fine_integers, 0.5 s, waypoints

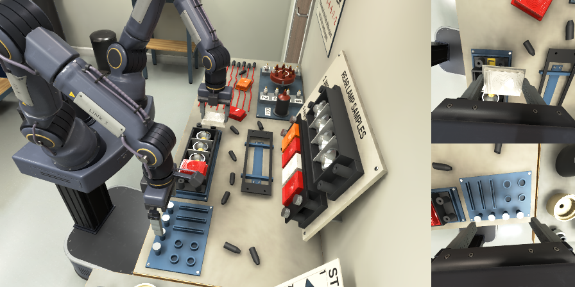R 431 -283 133, 0 0 -100, 16 -99 0, 110. L 415 156 109, 0 0 -100, 99 13 0, 73. Base. Camera 681 -679 773, -22 71 -67, 95 31 2
43145,-28260,13305,-31284,-2537,-59,10974,41528,15644,10934,-20751,-23584,0,7326,0,0,0

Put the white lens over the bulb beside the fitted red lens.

43144,-28291,13295,-31282,-2538,-58,10974,40707,2980,10803,-20426,-23840,-45,6348,7,1,-1
